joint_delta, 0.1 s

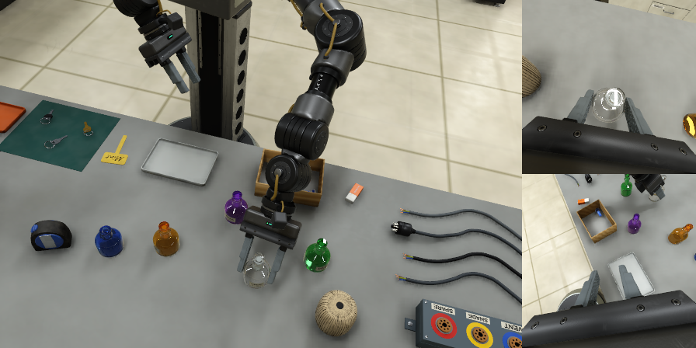R joints 92 -14 -76 77 -68 -3 -89, 464 254 1019, 3 59 -81, 100 -4 1, 36. L joints 87 53 -114 59 -25 -1 -72, 730 573 850, 67 6 -74, 9 -100 0, 54. Torso joints 690. Camera 1121 701 1613, -62 -23 -75, -43 90 8

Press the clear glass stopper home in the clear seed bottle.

R500500500501500500501500 L472494505490525494504520
